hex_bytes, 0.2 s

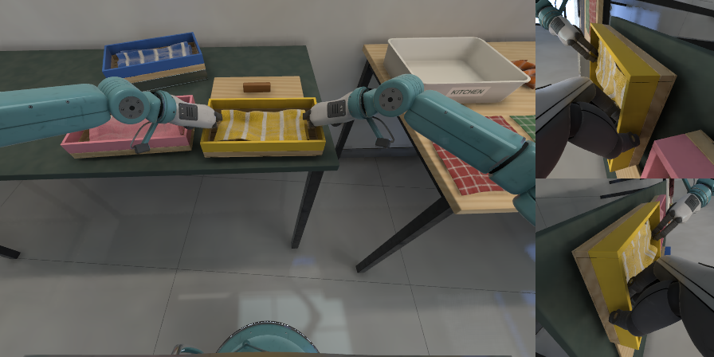R 135 415 477, -2 77 64, -100 0 -3, 1, tips 16 38 124, 23 54 126, 5 54 125. L -161 414 468, -2 77 64, -100 0 -3, 1, tips 15 -37 124, 18 -53 125, 3 -54 125. Base. Head 0 55. Camera 467, 0 82 57, 100 0 0

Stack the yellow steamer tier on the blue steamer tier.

7807FE76A800800800FFF80080080080080080080080080077F7FF765800800800FFF800800800800800800800800800800800800800800
